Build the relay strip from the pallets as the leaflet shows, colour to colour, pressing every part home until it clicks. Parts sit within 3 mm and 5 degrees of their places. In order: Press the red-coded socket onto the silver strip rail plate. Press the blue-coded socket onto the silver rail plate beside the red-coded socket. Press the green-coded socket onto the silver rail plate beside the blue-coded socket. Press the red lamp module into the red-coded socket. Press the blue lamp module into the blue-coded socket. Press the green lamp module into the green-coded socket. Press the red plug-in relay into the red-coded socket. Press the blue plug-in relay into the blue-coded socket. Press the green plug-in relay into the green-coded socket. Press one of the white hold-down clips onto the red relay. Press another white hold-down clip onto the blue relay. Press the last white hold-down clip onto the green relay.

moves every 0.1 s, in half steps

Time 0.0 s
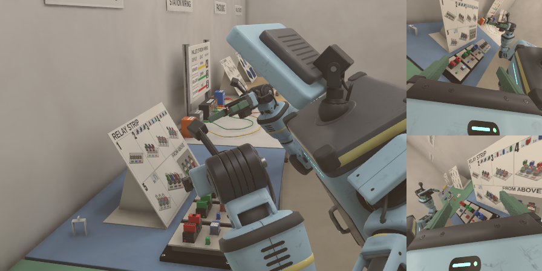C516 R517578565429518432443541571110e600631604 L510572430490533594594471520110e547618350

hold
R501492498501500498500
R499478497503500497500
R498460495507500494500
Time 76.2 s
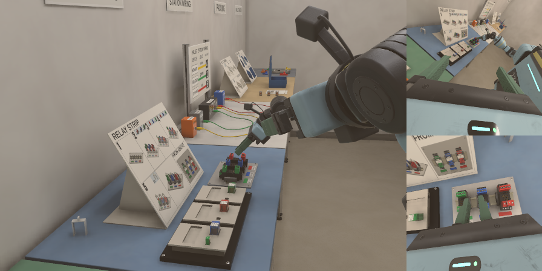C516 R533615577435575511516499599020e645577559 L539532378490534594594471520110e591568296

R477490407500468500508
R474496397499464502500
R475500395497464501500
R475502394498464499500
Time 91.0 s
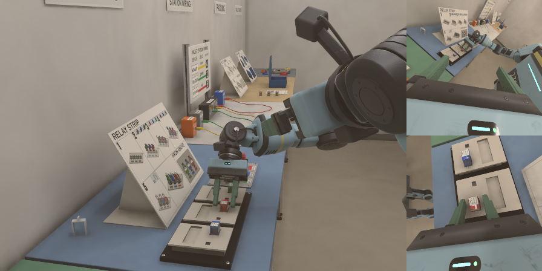C516 R517628497485573434403500523038e602588543 L539532378490534594594471520110e591568296

R500504500
hold
R500500500502500501462
hold
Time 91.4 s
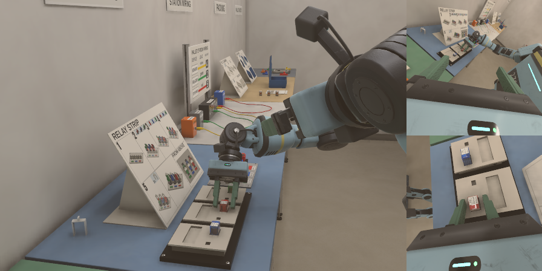C516 R517628497484574434403500523038e602588543 L539532378490534594594471520110e591568296

R500500500500500500500
hold
hold
hold
hold
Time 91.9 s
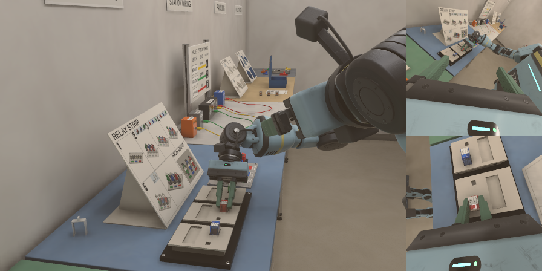C516 R517628497484574434403500523020e602588543 L539532378490534594594471520110e591568296

hold
hold
hold
R500484500
R500468500
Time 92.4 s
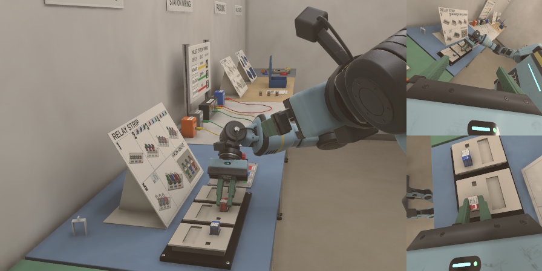C516 R517626497484574434403500523019e602588543 L539532378490534594594471520110e591568296

R500452506500502500500
R503446514500506500500
R506448533500514500500e522484526
R507460552497524501500
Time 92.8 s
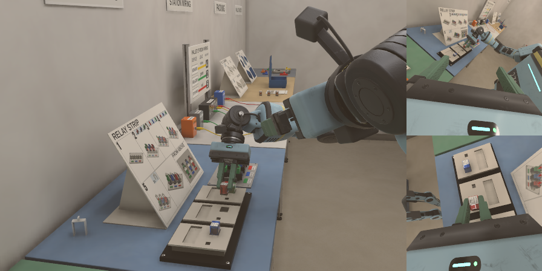C516 R518615502479574436405499531019e604584547 L539532378490533594594471520110e591568296

R508478566497530501500
R509488575497532501500
R512498578500534500500
R510500577500536500500
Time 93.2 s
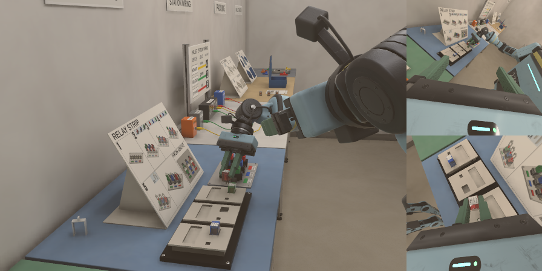C516 R520613519463573443416499554019e616579555 L539532378490533594594471520110e591568296

R510500577499536502500
R512500580499534502500
R512500580499534502500e548474519
R512500580497536501500
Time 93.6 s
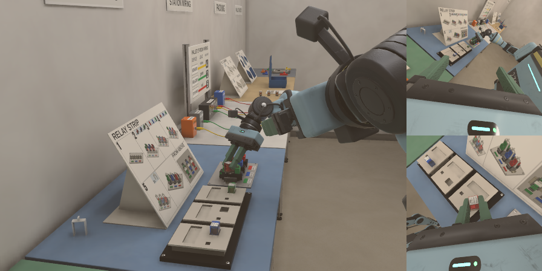C516 R523613537448572455434499575019e627572561 L539532378490533594594471520110e591568296

R512500580499536502500
R512502580500534500500
R512500580500534500500
R512500580499536502500
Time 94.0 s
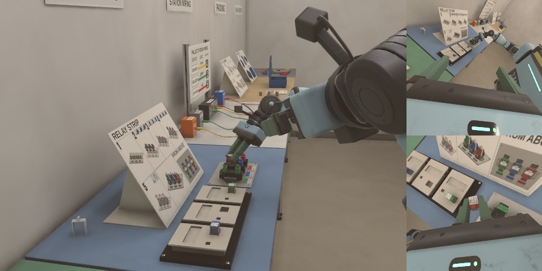C516 R526613555437572470456499590019e636568563 L539532378490533594594471520110e591568296

R513500582499536502500
R513500582500536500500
R513500582500536500500
R513500581499536502500
